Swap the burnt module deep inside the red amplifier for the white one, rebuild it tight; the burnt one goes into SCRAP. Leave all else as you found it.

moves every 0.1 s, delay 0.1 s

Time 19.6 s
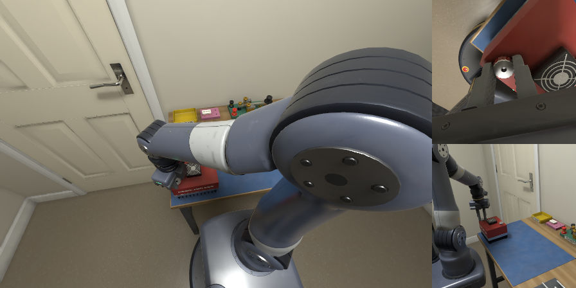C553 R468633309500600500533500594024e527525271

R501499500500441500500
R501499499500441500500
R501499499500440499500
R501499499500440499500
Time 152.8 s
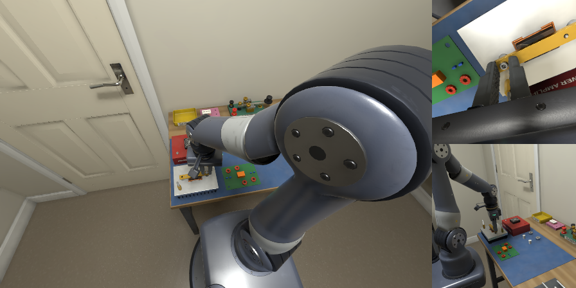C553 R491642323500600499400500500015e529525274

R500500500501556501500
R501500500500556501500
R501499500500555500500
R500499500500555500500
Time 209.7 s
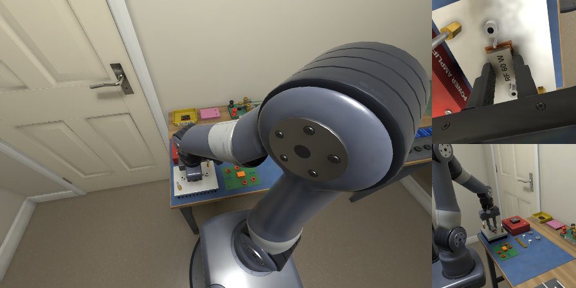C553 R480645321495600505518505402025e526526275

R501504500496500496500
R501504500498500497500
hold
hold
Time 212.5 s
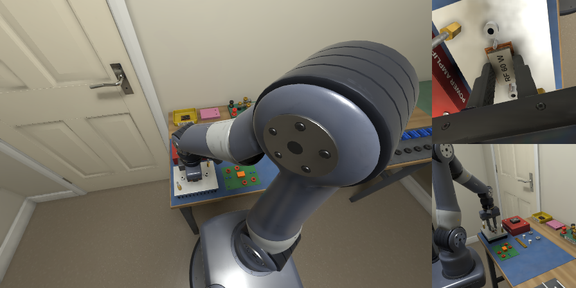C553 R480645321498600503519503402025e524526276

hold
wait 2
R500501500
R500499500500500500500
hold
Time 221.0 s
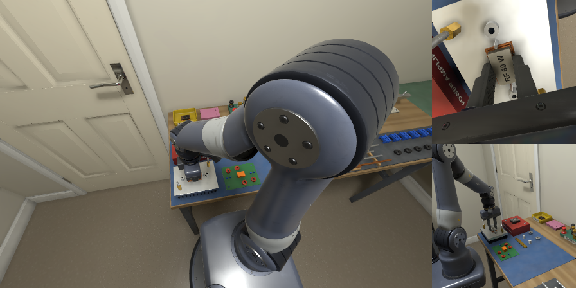C553 R480645321500600500519500402025e523526278

R500500501
R500501501
R500502501
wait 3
R501502500
hold
R501501500
hold
hold
R501502500
hold
R501502499
hold
R500501500
hold
R500502501500501500500
R501502501
hold
R502501502
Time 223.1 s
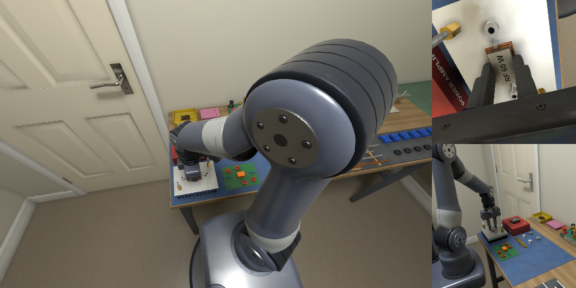C553 R480646321500600500519500402025e522526279

hold
R503502501
hold
R502501500
R502502499
hold
R501502498
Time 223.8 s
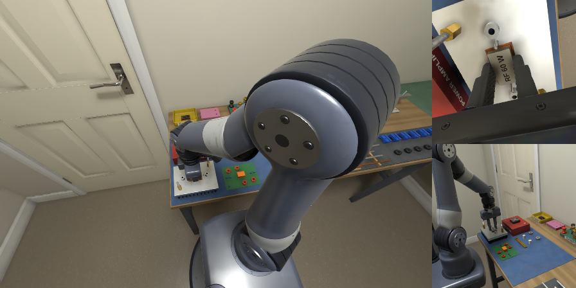C553 R480646321500600500519500402025e523526278

hold
R500501498
R499502498
R499502499
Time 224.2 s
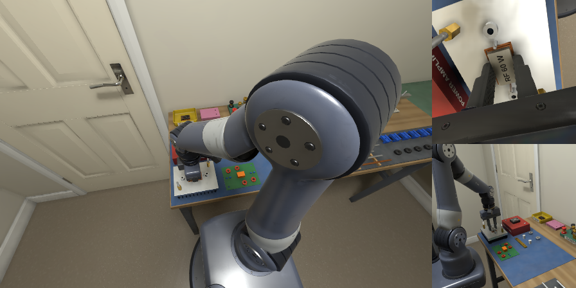C553 R480646321499600500518500402025e523526278

R498501500
hold
R498502501
hold
R498501502500500500500
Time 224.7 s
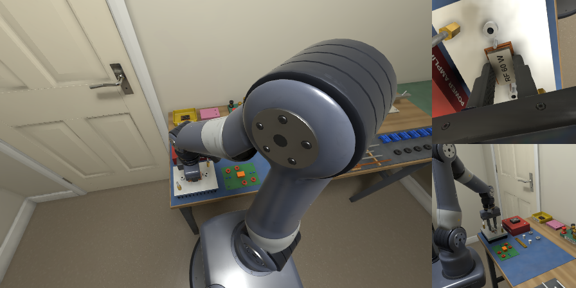C553 R480646321500600500518500402025e522526279

R499501501500499500500
R501501501500498501500
R502502500
R502501500
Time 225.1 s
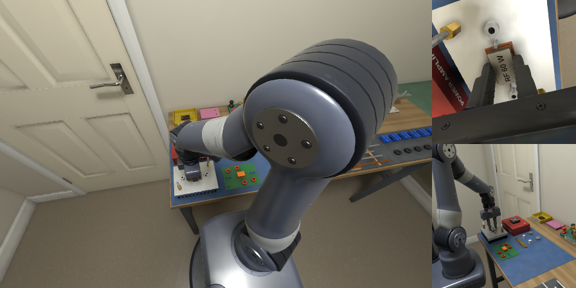C553 R480646321500600500520500402025e522526279

R502501500500501500500
R502502499
hold
hold
R502501500500501500500
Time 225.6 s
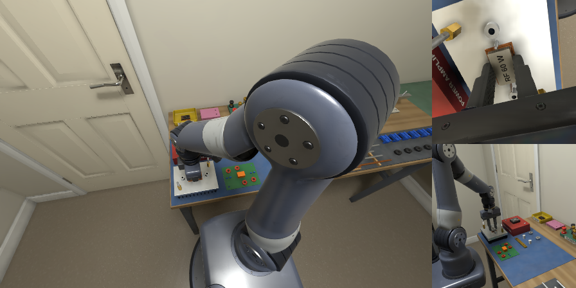C553 R480646321500600500519500402025e523526278

hold
R503502500
R504502501
R505502501
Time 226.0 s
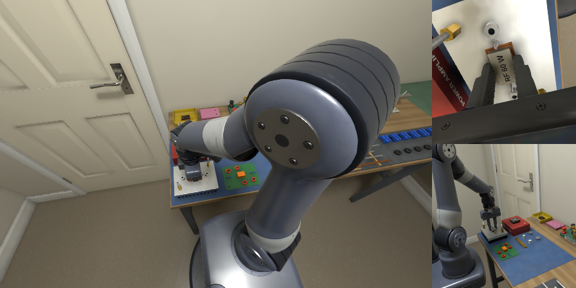C553 R480646321499600500519500402025e523526278

R501500500500500500500
hold
hold
hold
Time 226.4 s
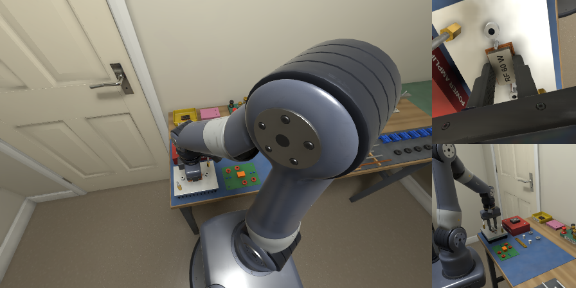C553 R480645321499600500519500402025e523526278

hold
R501500500500500500510
R501500500500500500508
hold
hold
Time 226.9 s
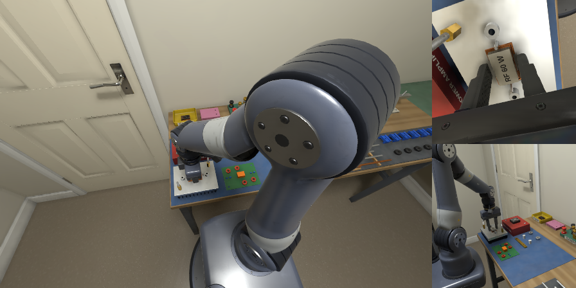C553 R480646321499600500519500402033e523526278

hold
hold
R501487500
R502475501500500499497
R508468506
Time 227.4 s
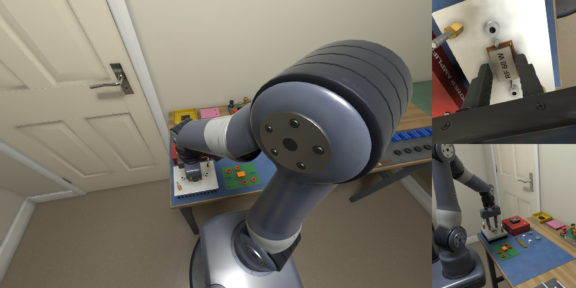C553 R480644321499600500519500402033e524526277

R516468513
R527475522
R535486529
R539496533
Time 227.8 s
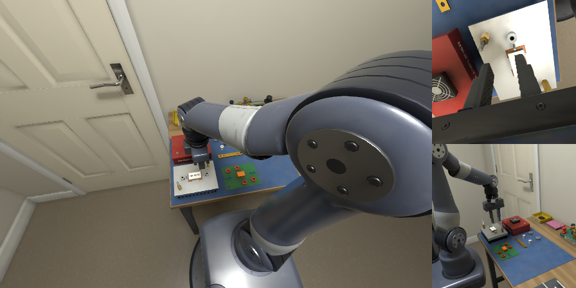C553 R489630328500600500519500402030e531525271

R540504534
R539513533
R538520532
R534529528
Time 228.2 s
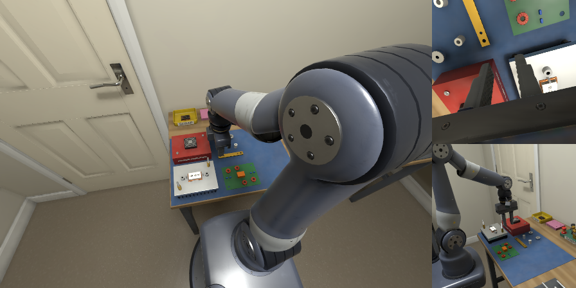C553 R505633343499600499519500402030e530526276

R528535524
R519535516
R511531509
R505522503
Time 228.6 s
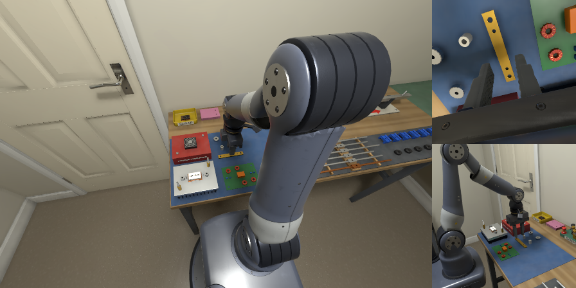C553 R516647352500600499519500402030e529528291

R501512501
R500505500
hold
hold
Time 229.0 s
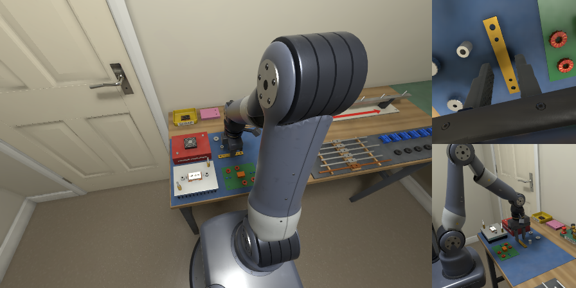C553 R516652352500600500519500402030e528530296

hold
R500508500
R499515500
R500512500
R500504499
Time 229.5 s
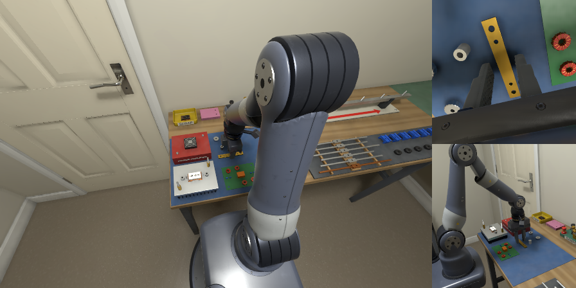C553 R516656353500600500519500402030e527531299

hold
hold
R501500500500499500478
hold
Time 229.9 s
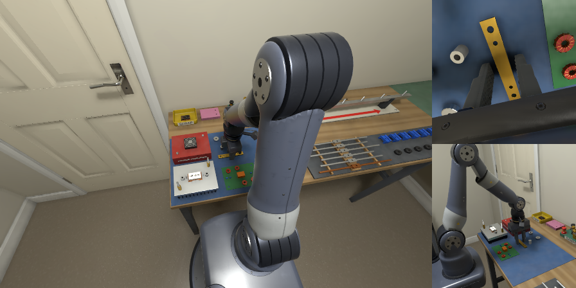C553 R516657352500600500519500402030e527532300

hold
R500499500
hold
hold
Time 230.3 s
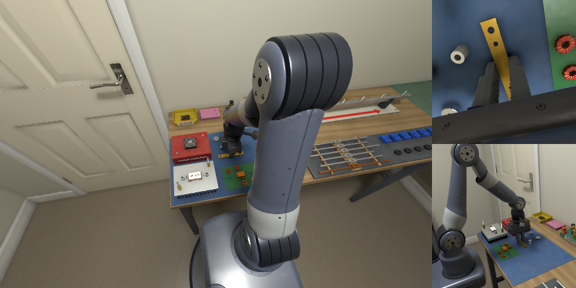C553 R516657353500600500519500402015e527532300

R500486499
R499471498
R494458494
R488453488
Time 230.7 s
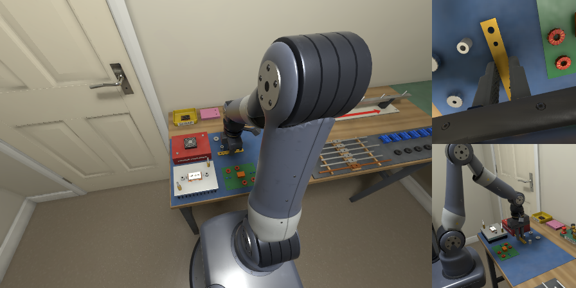C553 R516649352500600500520500402015e528530295

R479457480500501500500
R472464475
R466474470
R462483467
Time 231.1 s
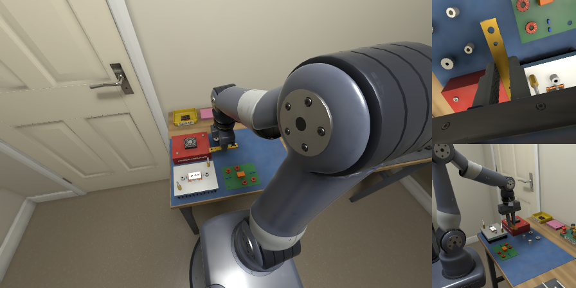C553 R505631343500600501519501402015e530526278

R459493465
R460502465
R462513467
R467521472
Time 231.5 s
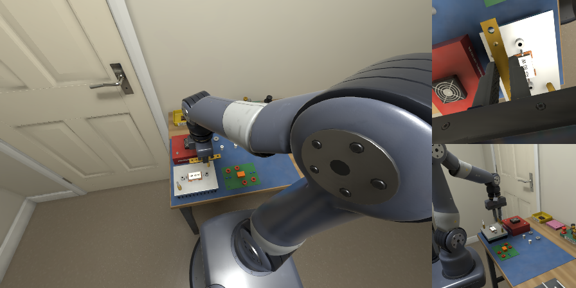C553 R488629328501600500519500402015e532525270

R479524482
R490522491
R497518496
R499511499500500501500
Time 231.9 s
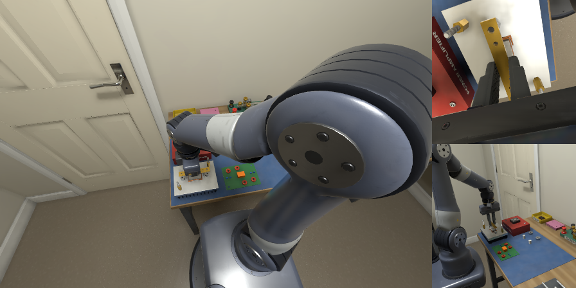C553 R480639321501600500519500402015e527525274

R501505500
hold
R501500500
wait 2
R500500500
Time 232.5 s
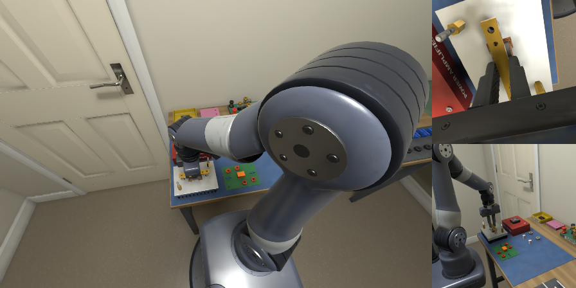C553 R480641321500600500519500402015e525526276

R500502500
R500503500
R501504500
R501505500
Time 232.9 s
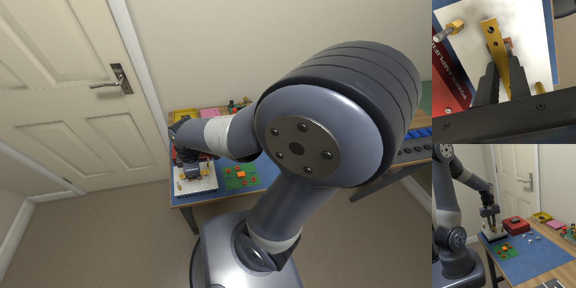C553 R480642321500600500519500402015e525526276

R501506500
R501505500
R500504500
R501499500
hold
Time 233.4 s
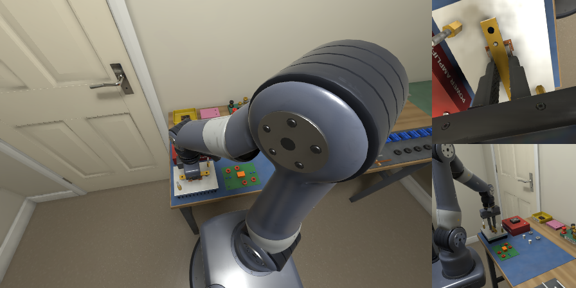C553 R480644321500600500519500402015e523526278

hold
R500500500
hold
hold
R501500500500500500510
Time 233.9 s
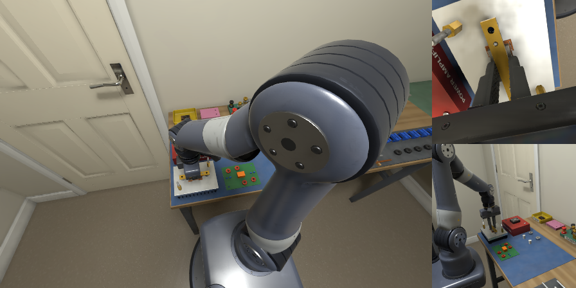C553 R480644321500600500519500402015e524526277

R501500500500500500508
hold
R500499500
hold
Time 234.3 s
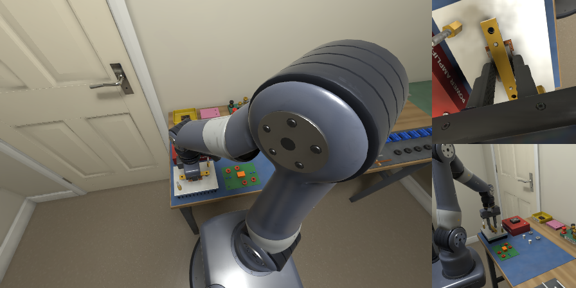C553 R480644321500600500519500402025e524526277

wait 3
R501500500
hold
hold
R500489500500496500500
R498480503500491500494
R490481514500479500500
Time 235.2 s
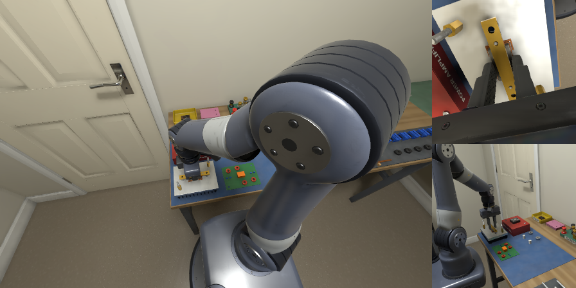C553 R480642321500600500521500402023e524526276

R481487527500468500500
R474494535500465500500
R471499539500467500500
R471505538500467500500
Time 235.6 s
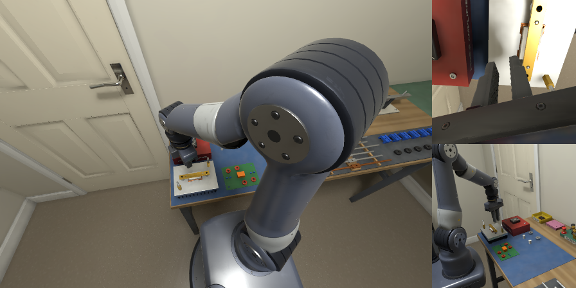C553 R472636331500600500558500419017e520527281

R474508534500468500500
R482510524500475500500
R491509513501483500500
R497505505501491501500
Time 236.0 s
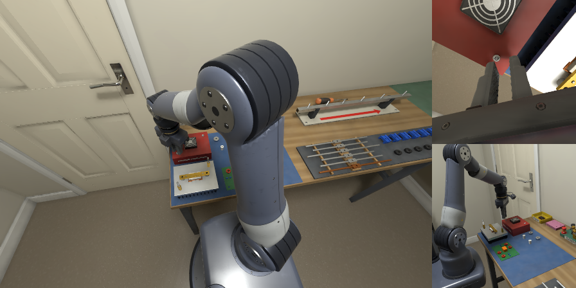C553 R461639345500600499588499452017e509533294

hold
hold
hold
hold
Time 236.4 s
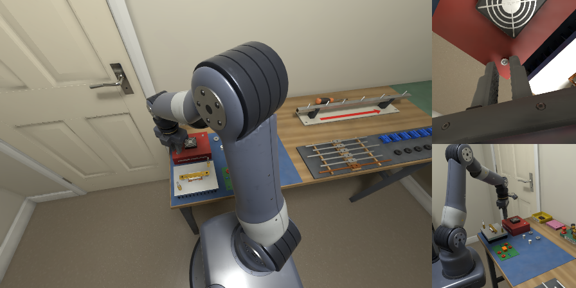C553 R460641346500600500591500459017e508533295

R501506499
R501512499
R500509499
R500503499
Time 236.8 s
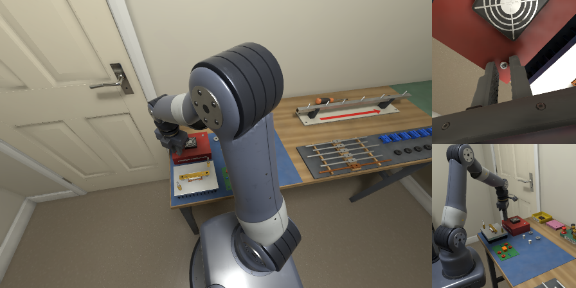C553 R460644346500600500591500459017e507534296

hold
hold
R501499500500500500483
hold
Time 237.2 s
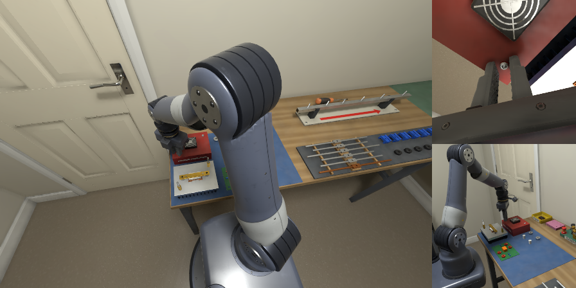C553 R460645346500600500591500459016e507534296

hold
hold
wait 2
R501487500
R502475499500498500500
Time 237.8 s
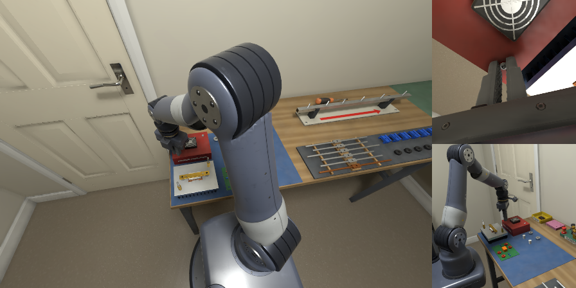C553 R460645346500600500591500459009e507534296

R503472493500486500500
R505476485500473500500
R510481470500463500500
R515487456500457499500
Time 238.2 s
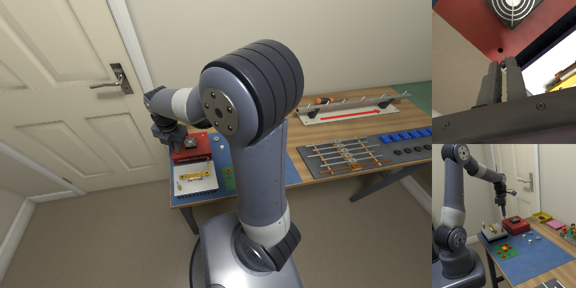C553 R461634343500600500598500478009e512531290

R516494451500455499500
R515500454499456500500
R511505467499464500500
R507508481499475500500
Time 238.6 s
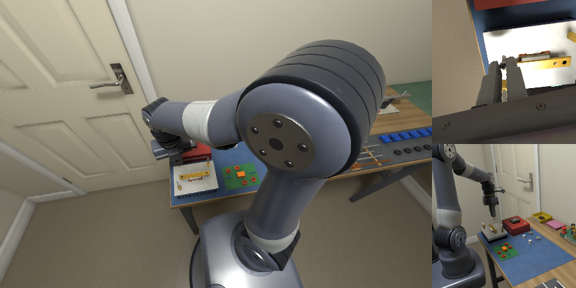C553 R467631324500600501591500542009e522526277

R503509491499486500500
R501508498
hold
R501501500
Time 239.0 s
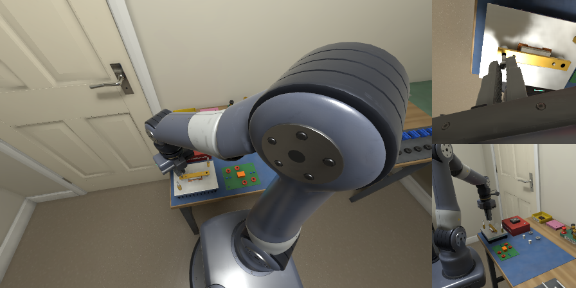C553 R469635319500600500578500563009e523526276

hold
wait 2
R500501500
R500502500
R501503500
